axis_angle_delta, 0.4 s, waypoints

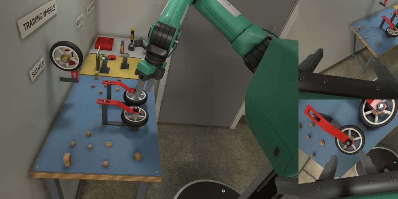R 501 -188 1004, 18 3 -98, -63 -76 -14, 50. L 378 317 1208, 71 -39 -59, -59 -79 -18, 110. Base. Camera 552 392 1413, -11 -79 -61, -99 4 13

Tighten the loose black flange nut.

right position: -1.6 0.0 3.2; rotation: 0.02 -0.92 0.38 10.6
left position: 0.0 0.0 0.0; rotation: 0.86 -0.41 0.30 0.1
base: 0.0 0.0 0.0
